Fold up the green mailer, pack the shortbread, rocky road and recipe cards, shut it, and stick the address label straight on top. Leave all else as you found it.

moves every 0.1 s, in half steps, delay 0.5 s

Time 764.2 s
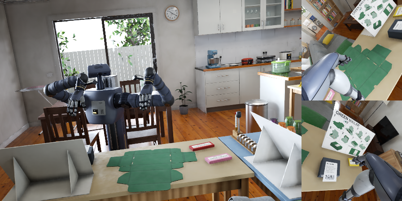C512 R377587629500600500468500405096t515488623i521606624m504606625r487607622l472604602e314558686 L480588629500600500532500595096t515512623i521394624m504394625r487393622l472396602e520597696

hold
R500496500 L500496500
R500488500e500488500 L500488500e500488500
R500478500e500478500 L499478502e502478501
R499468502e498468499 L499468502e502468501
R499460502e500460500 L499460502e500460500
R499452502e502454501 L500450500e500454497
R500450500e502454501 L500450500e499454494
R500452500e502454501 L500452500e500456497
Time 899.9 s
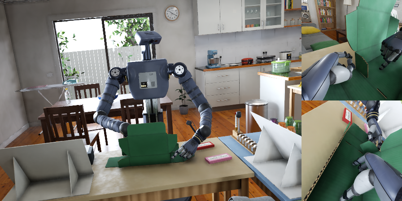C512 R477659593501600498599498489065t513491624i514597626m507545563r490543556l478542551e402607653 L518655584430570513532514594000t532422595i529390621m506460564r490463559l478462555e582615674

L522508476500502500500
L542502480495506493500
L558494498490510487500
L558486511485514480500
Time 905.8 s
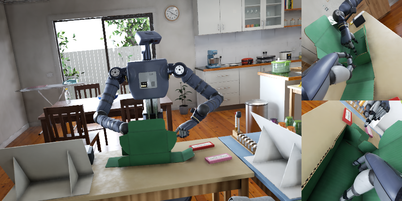C512 R477659593501600498599499489065t513491624i514597626m507545563r490543556l478542551e402607653 L533640602482598494594519529000t532422595i529390621m506460564r490463559l478462555e605598677

L470504589500470503500
L467508586499470502500e504500591
L470524560499476502500e483518576
L475544531500484503500e470528553
L481556505
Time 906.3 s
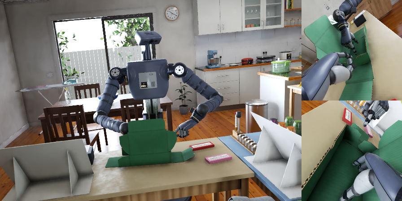C512 R477659593501600498599498489065t513491624i514597626m507545563r490543556l478542551e402607653 L532640606482598493592519533000t532422595i529390621m506460564r490463559l478462555e605598681

L486554489
L493532477501500498500
L498508470
L499496469
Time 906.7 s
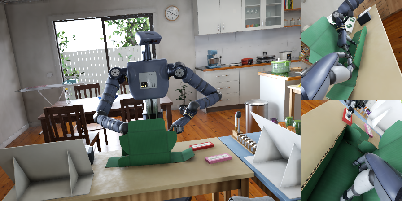C512 R477659593501600498599498489065t512491624i514597626m507545563r490543556l478542551e402607653 L525642624483598488583521552000t532422595i529390621m506460564r490463559l478462555e607598699

L500496472
L500500487
L499504504
L500504513
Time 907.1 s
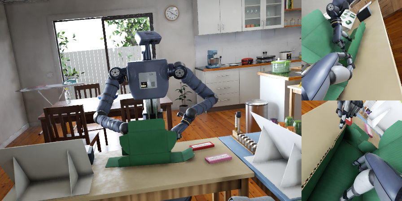C512 R477659593501600498599498489065t513491624i514597626m507545563r490543556l478542551e402607653 L522652623483598488581521555000t532422595i529390621m506460564r490463559l478462555e601603701

L506502515
L543488514
L579474510500502500500e570418515
L597476491500506503500e575402493
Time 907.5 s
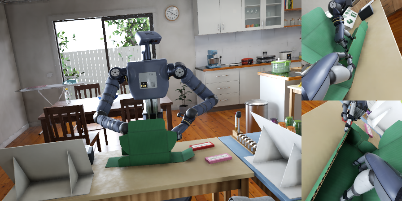C512 R477659593501600498599498489065t513491624i514597626m507545563r490543556l478542551e402607653 L522651619483598488581521555000t532422595i529391621m506460564r490463559l478462555e601604698

L600490468499510504500e560410476
L600500449499512504500e533446475
L596506441499512504500e505490481
L585514429497516503500
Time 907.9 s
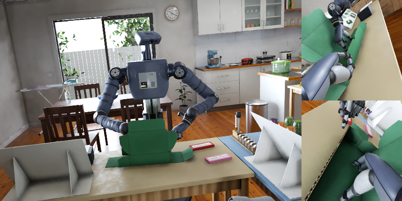C512 R477659593501600498599499489065t513491624i514597626m507545563r490543556l478542551e402607653 L529649624483598488581521555000t532422595i529390621m506460564r490463559l478462555e609594701

L571526421499520502500
L557538413502522501500
L542542413500520500500
L522528443500512500500
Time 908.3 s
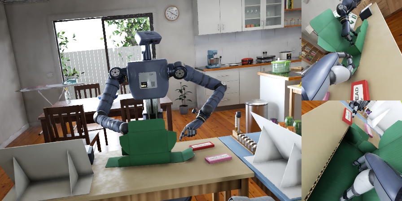C512 R477659593501600498599498489065t513491624i514597626m507545563r490543556l478542551e402607653 L548647618480597488584523549000t532422595i529390621m506460564r490463559l478462555e617582698

hold
L503504497
hold
L499508494
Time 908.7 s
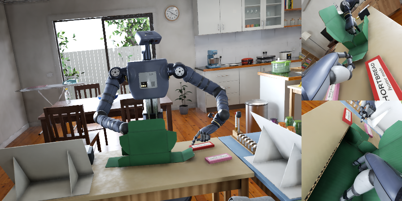C512 R477659593501600498599498489065t513491624i514597626m507545563r490543556l478542551e402607653 L565652600475596490590527535000t532422595i529390621m506460564r490463559l478462555e609594682

L498526493
L497542495
L495542496
L494532495
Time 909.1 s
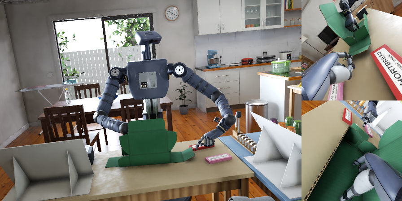C512 R477659593501600498599499489065t513491624i514597626m507545563r490543556l478542551e402607653 L567654596475596491591527531000t532422595i529390621m506460564r490463559l478462555e607595679

L481516495
L464506497
L456502498
L455502495
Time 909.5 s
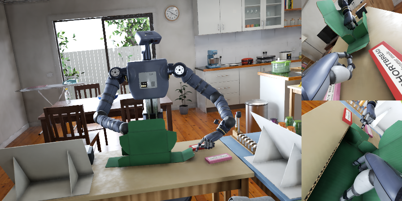C512 R477659593501600498599498489065t513491624i514597626m507545563r490543556l478542551e402607653 L566660596475596491591526532000t532422595i529390621m506460564r490463559l478462555e604598678

L460502496
L463498496
L467492497
L473486496500502500500
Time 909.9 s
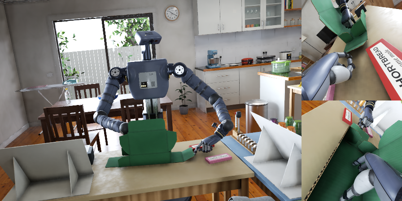C512 R477659593501600498599498489065t513491624i514597626m507545563r490543556l478542551e402607653 L562663596475596491591526532000t532422595i529390621m506460564r490463559l478462555e603600678

L481480495500504500500e511490493
L485476493500504500500e512488492
L481470492501506498500
L471464492503510500500i500498499
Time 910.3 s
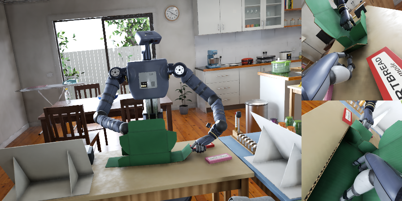C512 R477659593501600498599498489065t513491624i514597626m507545563r490543556l478542551e402607653 L553663596475596491591526532000t532422595i529390621m506460564r490463559l478462555e601602678

L463462488502514501500
L458468489500514500500i501496498
L453476488500512500500i501495498
L450480488500512500500
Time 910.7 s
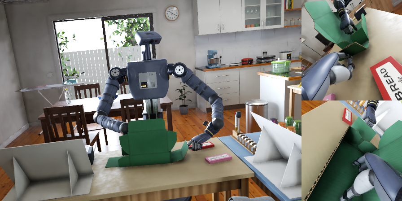C512 R477659593501600498599499489065t513491624i514597626m507545563r490543556l478542551e402607653 L548657595475597491592526529000t532422595i529392622m506460564r490463559l478462555e603600676

L448484492503510500500i501496499
L449488493503508500500
L467494494500506500500i502494498
L487500494i502492497
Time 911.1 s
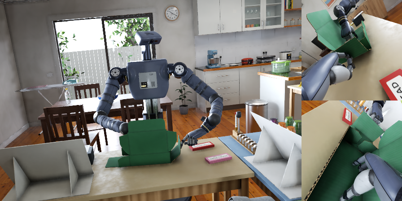C512 R477659593501600498599498489065t513491624i514597626m507545563r490543556l478542551e402607653 L540649594475597493594526520000t532422595i528393622m506460564r490463559l478462555e601599671

hold
Li502491496
Li501497499
Lt500507508i500497500m500501505
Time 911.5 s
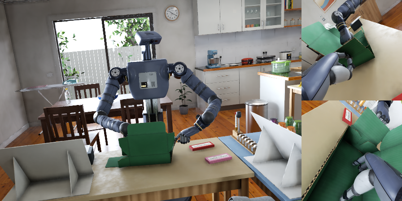C512 R477659593501600498599498489065t513491624i514597626m507545563r490543556l478542551e402607653 L530645593474597496596526514000t532422595i528394623m506460564r490463559l478462555e598601666

Lt497527523i498500501m499500524r500499501
Lt490561531i497499501m500474553r500499503l501500501
Lt486571522i497499500m501441554r500498506l501499503
Lt486560507i497498500m501442534
Lt491536496i498497499m501463508l501500502
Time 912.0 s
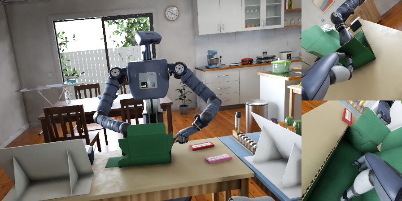C512 R477659593501600498599498489065t513491624i514597626m507545563r490543556l478542551e402607653 L530645593475597496596526513000t532422595i528394623m506460564r490463559l478462555e598601666

Lt496518496m500477499l500500502
Li499497499m500482498r500499501
Li499497499m500484497r500499501
Li500499500m500486497
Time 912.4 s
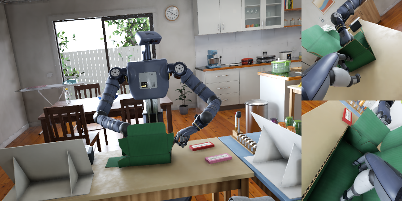C512 R477659593501600498599498489065t513491624i514597626m507545563r490543556l478542551e402607653 L530645593475597496596526513043t524475627i526397625m505438617r490462562l478462556e598601666

Li500501500r500500501
Lm500491497
hold
Lm501494497
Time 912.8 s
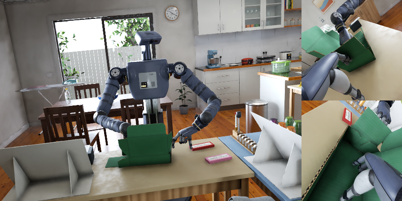C512 R477659593501600498599498489065t513491624i514597626m507545563r490543556l478542551e402607653 L530645593475597496596526513096t515511623i524394624m506397626r490460565l478461559e598601666

hold
Lt500495501i501499500m500499499
L512500497501500498500t500486502i501507500m500511501
L534498502502500491500t500484501i500509500m500514501
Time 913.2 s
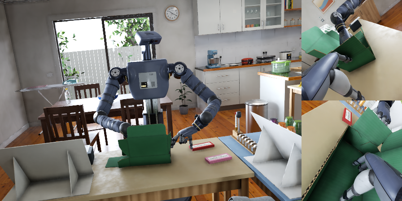C512 R477659593501600498599498489065t513491624i514597626m507545563r490543556l478542551e402607653 L530645593475597496596525513096t515512623i523397625m506391625r490460566l478461559e598601666

L549498503503500487500t499487500i500509499m500513500
L552500503503500487500t499490499i500509499m500512500
L553498501503500487500t500487500i500510500m500512500
L554496503503500487500t500485500i500512500m500512500
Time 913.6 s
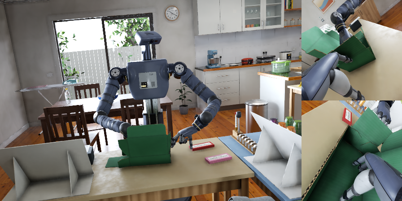C512 R477659593501600498599498489065t513491624i514597626m507545563r490543556l478542551e402607653 L531645593475597496596525514094t516506624i524400626m506394625r490460566l478461559e598600666

L557480499504494485500i500512500m500512500
L560458499504486483500t500497500i500510500m500512500
L545444495504478483500t500498500i500505500m500505500
L523440490504470488500t500502500i500501500
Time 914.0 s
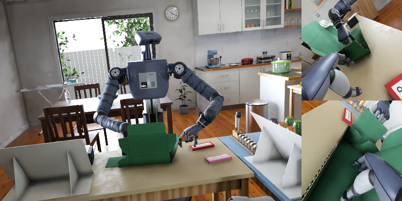C512 R477659593501600498599498489065t513491624i514597626m507545563r490543556l478542551e402607653 L543644595485599497598515514062t515490624i524414625m506412625r490460566l478461559e604595668

L503444484504466495500t500494499i500503499m500502499r500500499
L487452482501466498500t500501500i500501500m500501500r499500500
L478456480500466500500t500494499i500504499m500503499r500500499
L475456480500464500500t500501500i500499500m500499500r500500501
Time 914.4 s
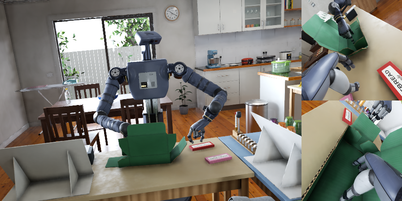C512 R477659593501600498599498489065t513491624i514597626m507545563r490543556l478542551e402607653 L554637596496600498598504521039t515480624i524426626m506426625r490460566l478461559e609589670

R492538507500500503500 L477456481502464501500i500499500m500501500
R494538508495500503500 L477458481502466501500
R494538508492500504500 L477458481500466500500
R494536508490500502500 L474460482501464498500
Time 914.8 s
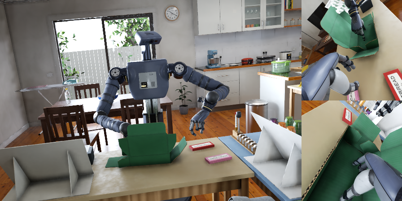C512 R477659593501600498599498489065t513491624i514597626m507545563r490543556l478542551e402607653 L553623593500600499588500548035t515478624i524429625m506427625r490460566l478461559e614582670

R494536508490500502500 L462470474506464502500
R492536507492498501500 L445482463509464505500
R492536507492498501500 L433490459511464506500
R492534507490500502500 L429492458511466506500
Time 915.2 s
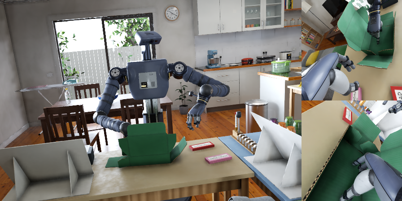C512 R477659593501600494599498489065t512491624i514597626m507545563r490543556l478542551e402607654 L549614590500600499574501568035t515478624i524428625m506428625r490460566l478461559e613582668

R492534507492500501500 L429492458511466506500
R492534504492498501500 L430492459511464506500
R492532504494498501500 L431490458509464508500
L430490457509466508500
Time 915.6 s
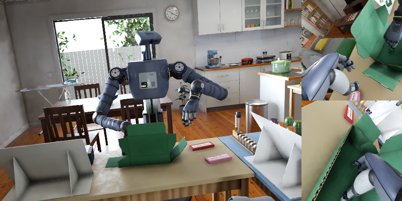C512 R478659593500599484599498489065t512490624i513596626m507545563r490543556l478542551e400608657 L539608585497600503552499585035t515478624i524428625m506428625r490460566l478461559e607586659

L449496467507476503500
L478500485
L497502495500498500500
hold
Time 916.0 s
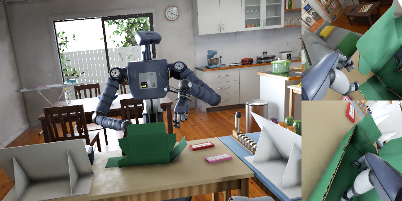C512 R478659594499597474599498489065t511491624i513597626m507545563r490543556l478542551e398610661 L521605576489599510525493597035t515478624i524428625m506428625r490460566l478461559e588591641

hold
L498510473511496499500
L496518448524492499500
L492532450524492499500
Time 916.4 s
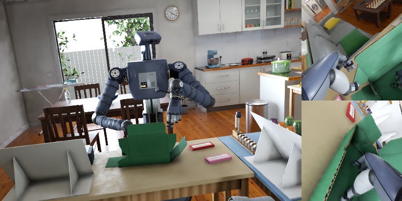C512 R478659594499597474599498489065t511491624i513597626m507545563r490543556l478542551e398610661 L515604573487598512514490598035t515478624i524428625m506428625r490460566l478461559e580591636

L490548471517494498500
L491556495508496499500
L492558507
L497550510499508502500
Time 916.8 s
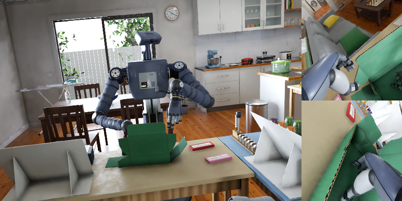C512 R478659594499597474599498489065t511491624i513597626m507545563r490543556l478542551e398610661 L515605570486598517512484598035t515478624i524428625m506428625r490460566l478461559e579591635

L501540508499518504500
L502526504501526506500
L503514500501532508500
L505506497500534510500
